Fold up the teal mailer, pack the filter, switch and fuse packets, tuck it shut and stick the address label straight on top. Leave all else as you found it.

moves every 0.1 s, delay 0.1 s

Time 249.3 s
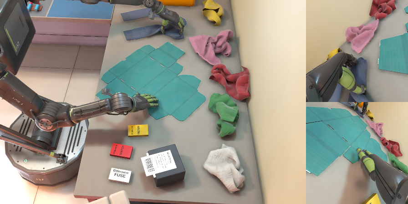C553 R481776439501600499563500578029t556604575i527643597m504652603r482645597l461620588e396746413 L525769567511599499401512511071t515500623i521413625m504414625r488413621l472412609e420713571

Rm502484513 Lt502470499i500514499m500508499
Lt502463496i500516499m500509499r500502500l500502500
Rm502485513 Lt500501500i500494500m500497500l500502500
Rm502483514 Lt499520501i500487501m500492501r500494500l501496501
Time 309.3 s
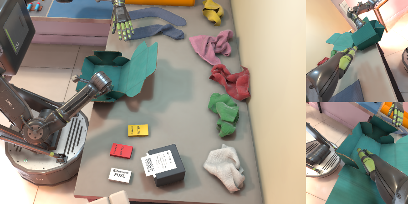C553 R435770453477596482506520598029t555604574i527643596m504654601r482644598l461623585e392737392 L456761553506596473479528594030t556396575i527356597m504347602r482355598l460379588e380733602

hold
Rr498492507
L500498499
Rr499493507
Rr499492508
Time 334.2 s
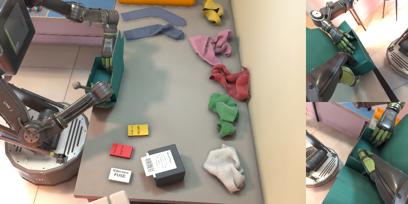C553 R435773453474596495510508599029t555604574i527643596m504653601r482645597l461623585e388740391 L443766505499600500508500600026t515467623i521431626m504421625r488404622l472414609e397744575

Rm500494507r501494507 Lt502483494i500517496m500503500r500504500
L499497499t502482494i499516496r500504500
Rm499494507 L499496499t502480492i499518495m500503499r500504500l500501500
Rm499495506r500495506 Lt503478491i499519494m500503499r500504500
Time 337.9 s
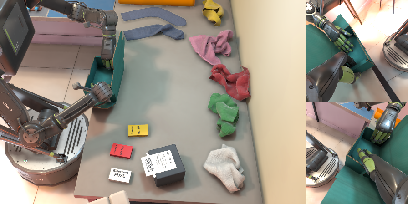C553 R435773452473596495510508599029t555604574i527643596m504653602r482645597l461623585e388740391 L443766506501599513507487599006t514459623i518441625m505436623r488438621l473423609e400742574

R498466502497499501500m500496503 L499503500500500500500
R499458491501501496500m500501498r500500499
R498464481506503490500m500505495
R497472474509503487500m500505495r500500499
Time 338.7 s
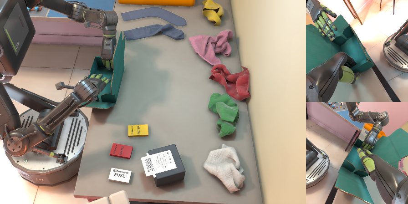C553 R435750441493599509515492599029t555604574i527643596m504653602r483641602l461623585e379733378 L443765506501599513507487599006t514459623i518441625m505436623r488438620l473423609e400742574

R495472460503500495500e482485480
R496479470501500497500e488487486
R497490487
hold
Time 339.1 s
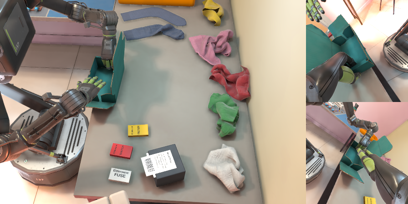C553 R433739425503599514515485598029t555604574i527643596m504653602r483642602l461623585e371728369 L443765506501599513507487599006t514459623i518441625m505436623r488438620l473423609e400742574

hold
hold
hold
Lt505471485i502522491l500501500
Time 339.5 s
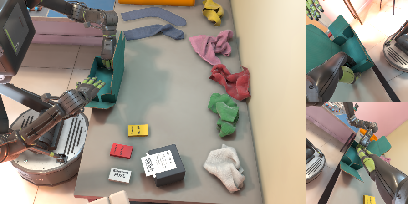C553 R433738425502599514515486598029t555604574i527643596m504653602r483642602l461623585e371728369 L443765506501599513507487599006t514459623i518441625m505436623r488438620l473423609e400742574

R498499500
R497498500
L498503502i498520492l500501500
R498499501
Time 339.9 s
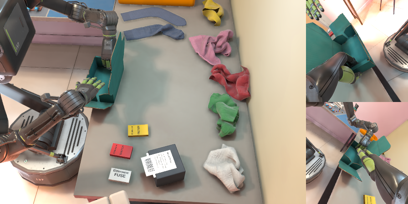C553 R433738425502599514515486598029t555604574i527643596m504653602r483642602l461623585e371728369 L443765505502599513507487599006t516459623i523442625m505436623r488438620l473424609e401742574

hold
hold
Rt503498501i500499502r499504495
Rt518483510i498492510m500494506r500504496
Rt522455528i496481518m500484513r501493506l501497503
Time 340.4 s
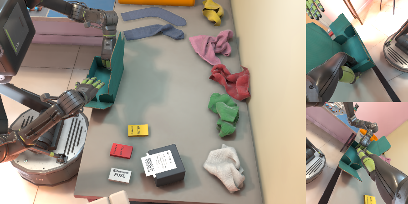C553 R433738425502599514515486598030t557603575i527643597m504653602r482643601l461623585e370728369 L443765506502599513507487599005t516459623i523441626m505436623r488437621l473425609e401742574

Rt503427543i495473521m500471519r503482515l504495506
Rt461412540i496475516m500462516r504471519l508488512
Rt441426522i498482510m500471510r504474513l509487512
Ri499489505m500484504r502483507l506491508
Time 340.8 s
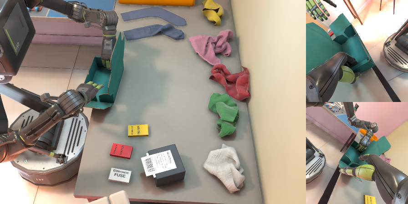C553 R433738425502599514515486598089t540507626i521612622m504612624r487615619l468612597e370728369 L443765506502599513507487599005t516459623i523441626m505436623r488437621l473425609e401742574

Rt477480497m500495501r501492502l503497503
Rt492493498i500498501m500498500l502496503
R496501495500501500500t496512500i500489501m500488499r500488500l502489507
R490506482500502500500t498511501i500488501m500488500r500487500l502488506
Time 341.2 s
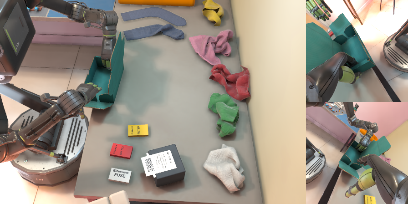C553 R432738425502599514515486598096t516489623i521605624m504606625r488607621l471606601e370728369 L443765506502599513507487599005t516459623i523441626m505436623r488437621l473425609e401742574

R487512472500503500500t499513500i500487500m500488500r500487500l501492504
R487519470501502500500t500511500i500488500m500488500r500487500l500495503
R491525477502501500500t500512500i500487500m500488500r500487500l500487503 Li497521491l500501500
R496529490503501499500t500506500i500489500m500488500r500488500l500491503
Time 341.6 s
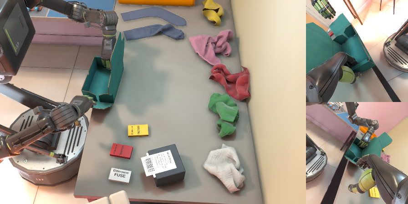C553 R427747412503599516519484597062t515508624i521585625m504587625r488586621l472591608e357727364 L443765506502599513507487599005t516459623i522441626m505436623r488437621l473425609e400742574

R501526507504500499500t500505500i500495500m500495500r500495500l500493501
R504516525506500499500t500504500i500497500m500495500r500497500l500496500
R505503536509500498500
R505490539511500498500i500498500m500499500l500497500 Lt503472486i499522490l500501500
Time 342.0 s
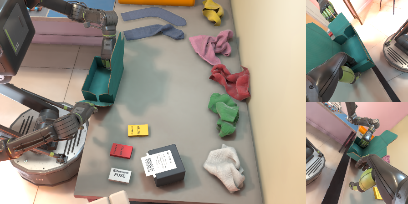C553 R429754419504597523519476595051t515513624i521579625m504579625r488580621l472583610e356731367 L443765506501599513507487599005t515459623i520441626m505436623r488437621l473425609e400742574

R505482538510500498500t501511499i500493500m500497500
R506480539508500498500t501520497i500489499m500494499
R506481540t500499500i500502500m500501500 Lt502471485i493518492r500504499l500502500
R506482541500500500500
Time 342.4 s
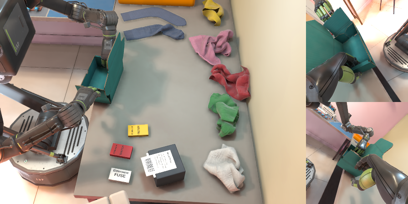C553 R431748435507593536518463591030t516527623i521570625m504574625r488579621l472581610e360737372 L443765506502599513507487599005t517460623i528443625m505436623r488437621l473426609e401742574

R505488538498500500500
R504499532m500503500 Li495520491l500502500
R503508526
R503513523t500499500 Lt506472486i498521491l500502500
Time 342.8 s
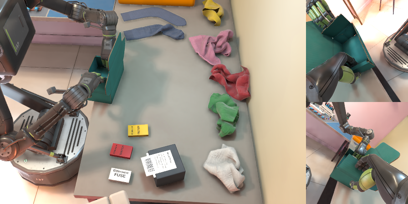C553 R434745450507594534518465592047t515516624i521578625m504577625r488579621l472581610e370740378 L443765506501599513507487599005t512459623i519441625m505436623r487436621l473429609e400742574

R502516520m500503501
R502519516499500500500 Lt511472486i504522491l500502500
R501519511497500500500i501503500
R501518507492500501500
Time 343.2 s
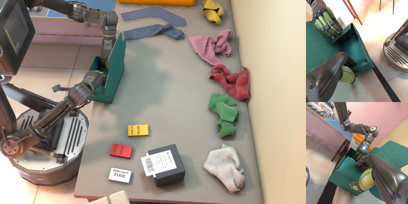C553 R435752458506594533518466592048t515516624i521578625m504579625r488579621l472581610e372744383 L443766506501599513507487599005t511459623i517441625m505436623r487436621l473431609e401742574

R500516504488501502500i500501500 Lr500505498l500502500
R500514502486501503500i500499500
R499512500486500503500m500499500
R499511498487500502500 Lt510472485l500502500
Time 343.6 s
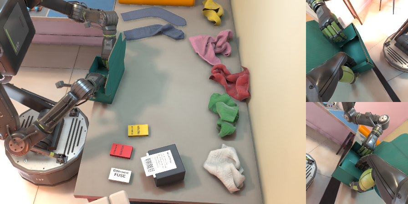C553 R435759459503599517519483597050t515515624i521579625m504581626r488579621l472581610e376743385 L443765506501599513507487599005t512459623i518442625m505436623r487437621l473433609e401742574

R499509497490500501500
R499504498495500501500m500498500
R499501499 Lt511472486l500502499
hold
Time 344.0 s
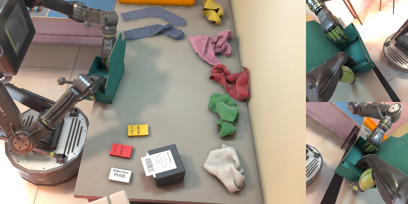C553 R435762457501600506519494598049t515515624i521579625m504579626r488579621l472581610e380742386 L443766506501599513508487599005t512459623i518441625m505436623r487436621l473434609e401742574

hold
Ri499499501
R501501502498500500500t500505500i499500500m500499500r500495500l500496500
R505504507496500500500
R507505508495499501500r500495500
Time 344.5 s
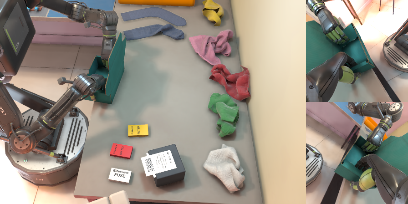C553 R435763458501600504519496598047t515517624i520579625m504579626r488577621l472579610e380742386 L443765506501599513508487599005t513459623i518441625m505436623r487437621l473435609e401742574

R503505504t500499500i501500500l500497500 Lt511472486i501522490l499500501
R500505500499500500500t501515497i500494499m500497499 Ll500501500
R498505498t502530493i500486498m500493498r500498500
R498503498t504540487i500481496m500490498r500496499 Li495520491l501502500
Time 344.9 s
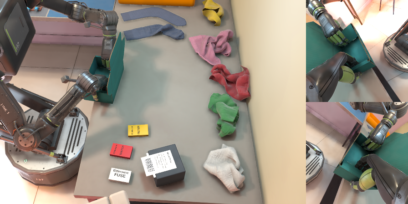C553 R437765459500600500519500598043t515519624i521576625m504577625r488574621l472575610e383742388 L443765506501599513507487599006t517460623i525442625m505436623r487438620l472436609e401742574

R499503499t504534488m500492498r500495499
R499503501t504532488i500485497m500491499l500496500
R498503502i499487497m500493499r500497500l500494500 Lt507469484i503520491r500502500l500501500
R498503502t503528489i499485496m500493499r500497500
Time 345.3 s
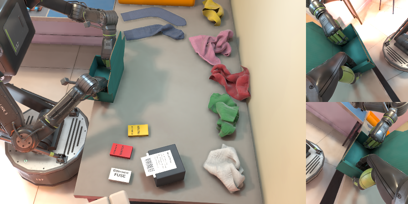C553 R437766457500600500519500598020t515532622i521566624m504568623r488569620l472573610e382742387 L443765507501599514507486599007t515461624i516443625m505436623r487439620l473438609e400742574

R498503501t504529488
R498502500r500497500
R498502500
R498501501t504529487i500485495m500493498r500498500l500498500
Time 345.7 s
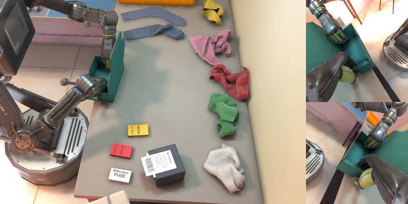C553 R437766456500600500519500598015t515535622i521564624m504565623r488566621l472569610e381741387 L443765507501599514507486599007t515461624i516443625m505436623r487439620l473438609e400742574

R498499501t504528488i500485495m500493498r500497500l500495500
R499498502i499486496m500493498
R499497504t504526488i499487496r500498500l501496500
R499496504t504526488i499488496m501495499r500498500l501497500
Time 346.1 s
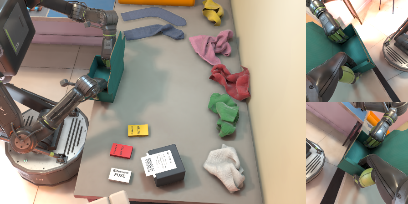C553 R437766455500600500519500598004t515540621i521558623m504560622r488562621l472565610e381741386 L443765507501599514507486599007t515462624i517443625m505436623r487439620l473438609e401742574

Ri500487496m501495499r500498500l500497500
Ri500487495m500494498r500498500 Lt506468484r500502499l500501500
Rr500498500
Rt504527487r500498499
R499499504500500500500r500497499
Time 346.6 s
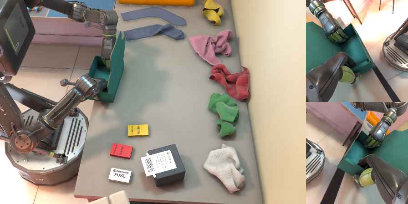C553 R437766455500600500519500598004t515539622i521558624m504559623r488560621l472561610e381741386 L443765507501599514507486599007t515461624i517443625m505436623r487439620l473439609e401742574

R499500504497500500500
R499502504495501501500r500498500
R499504504494501501500
R499505503494501501500
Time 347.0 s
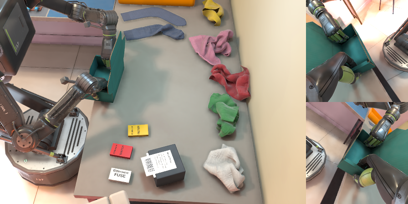C553 R437766455499600493520507598004t515539622i521557623m504559623r487559621l472561610e383740387 L443765507502599514507486599007t515461624i517443625m505436623r487439620l473439609e401742574

R499507502494501501500r500497499
R499508502496501502500
hold
R499507501499500501500t504529485m501496499
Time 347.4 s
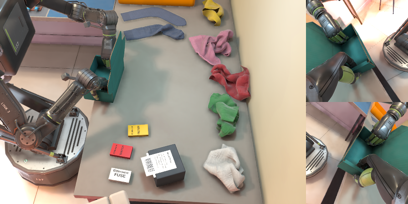C553 R437766455498599487522513597004t515539622i522557623m504558622r487559620l472561610e385740388 L443765507502599514507486599007t514461624i517443625m505436623r487439620l473439609e400742574

hold
Lt506469484i503521490l500499500
hold
Lt505469484i502520491
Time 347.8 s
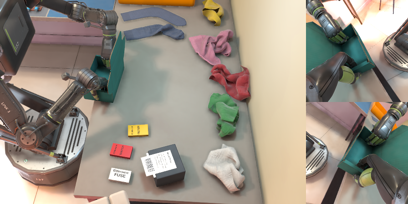C553 R437766455498599487521513597004t515539622i522557623m504559623r487559620l472561610e386740388 L443765507502599514507486599006t515461624i519443625m505436623r487439620l473438609e401742574

R498506501 Li499517492l500501500
R499503501500500500500 L498502499
R502501500 L502501498i502520491
R515500493501498500500 L512500491501499500500
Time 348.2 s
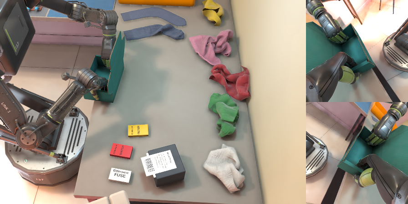C553 R437766455498599487521513597004t515539622i522557623m504559623r487559621l472561610e386740388 L443765507502599514507486599006t515461623i518442625m505436623r487439620l473438609e400742574

R528501486501496500500 L521501485501497500500
R534501483500496500500 L526501481500496500500
R534501483500496500500 L526501481500495500500i502521490r500502500l499500500
R534501483500496500500 L526501481500495500500
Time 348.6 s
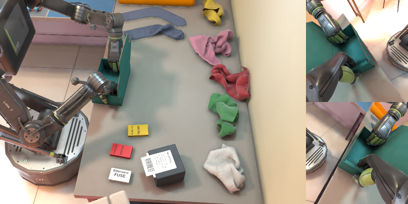C553 R450766448498599487516513598004t515539622i522557623m504559623r487559621l472561610e391736390 L454765500501599514502486599006t516461623i520443625m505436623r487439620l473438609e407739566

R534501483500496500500 L526501482500496500500t503470485i500518492
R534501483500496499500 L525501482500496500500t500469484i494511495r501503499l500499500
R531501485500496499500 L523501483500496500500
R518500491 L513501489t501470485i495515494
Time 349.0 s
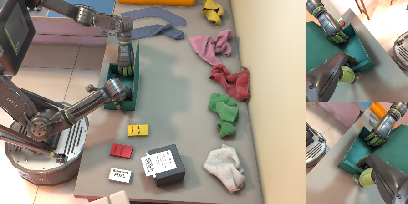C553 R463766441499599487511513599004t515539622i522558623m504559623r487560621l472561610e397732393 L464765494500599514497486599006t517460623i524442625m505436623r487438621l472438609e412737559

R506500498 Li497517493l501501500
Lt503471486i498518493
Li498519492
Li497518493l500501500 B501500500
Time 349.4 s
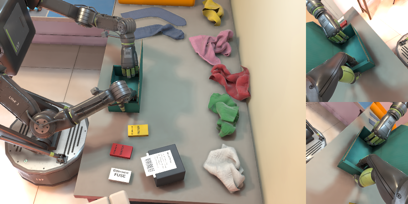C553 R466766439500599487510513599004t515539622i522558623m504559623r487559621l472561610e400730395 L466765492500599514495486599006t516460624i524442625m505436623r487438621l473438609e414735556

Lt503471485i496517493 B509500500
B522500500
L502502499i498519492 B533500500
B535501500
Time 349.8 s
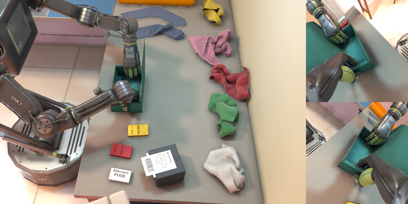C553 R471766439500599487510513599004t515539622i522558623m504559623r487560621l472561610e404730394 L471765491500599514495486599006t515460623i521442625m505436623r487438621l472438609e418735555

B527501500
Li496517493 B513500500
R494500503
hold
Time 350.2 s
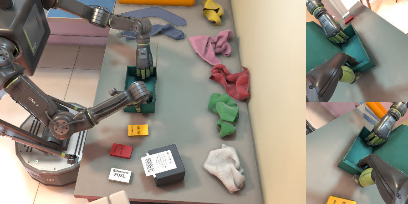C553 R482766439499599487510513599004t515539622i522558623m504559623r487559621l472561610e415729394 L483765491499599514495486599006t516460624i524442625m505436623r487438621l473438609e429735555

hold
Lt504471485i497518492r500505498
hold
hold
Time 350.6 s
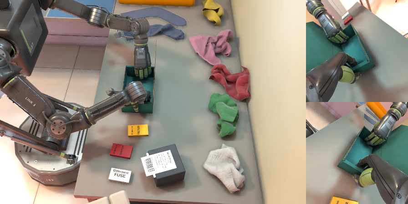C553 R481766438500599487510513599004t515539622i522558623m504559623r487559621l472561610e415730394 L481765491500599514495486599006t515460624i522442625m505436623r487438621l473438609e429735555

Li499519492
hold
hold
Rt503522490i499491496m500496498r501497499 Lt503477490i497514495r501503499l499500500
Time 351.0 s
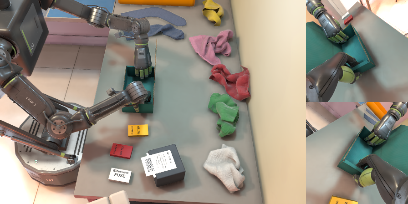C553 R481766439500599487510513599005t515539622i521558623m504559623r488559621l472561610e415730394 L481765491500599514495486599006t516461624i524442626m505436623r487438621l472438609e429735555

Rt501508497i500497499m500499499r500499500 Lt500492497i498505498r500501500
Rt500499500i500501500m500501500r500501500l500501500 Lt499501500i499499500m500499500r500499500l500499500
Rt500497500i500503500m500503500r500503500l500504500 Lt499503500i500497500m500496500r499497500l501497500
Rt500496500i500505501m500505501r500505500l500506500 Lt500504500i500495500m500494500r500495500l501494500
Rt500480501i500521502m500516502r500514501l500516500 Lt500521500i501484500m500483502r500485501l499485500
Rt500469501i500524502m500521502r500520501l499519500 Lt500523499i499483500r501488501l500485500
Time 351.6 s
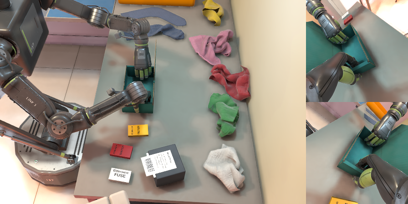C553 R481766439500599487510513599014t515534623i522562624m504563624r487564621l472566610e415730394 L481766490499599514496486599016t515466624i524438625m505431623r486434621l473433610e429735554

Rt500477501i500517501l500517499 Lt500515500i498487500m500492502r501491500
Rt500490500i499507500m500509500r500511500l501509499 Lm500502501
Rl501504500
R499499500t500501500m500502500 Lt500499500i499500500
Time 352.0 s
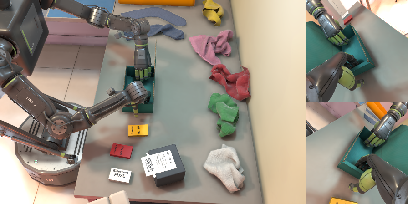C553 R481766439500599487510513599060t515508624i521583626m504583625r487583622l472586609e415730394 L481766490499599514496486599048t515485624i522422626m505422625r487423621l473420610e429735554

L499499501
hold
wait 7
R499497501501500500500
R499490502507499500500 L499495502495502500500
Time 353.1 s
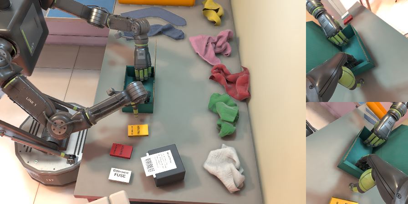C553 R481766439500599487510513599060t515509624i521584626m504584625r487585622l472587610e415730394 L481766491499599514495486599046t515484624i521423625m505423625r487422621l473420610e429735555

R499479503513499500500 L499490503491504500500
R499464502510499500500 L499482503490505500500
R499456503504500500500 L499475502492504500500
R498468510501507500500 L499467501
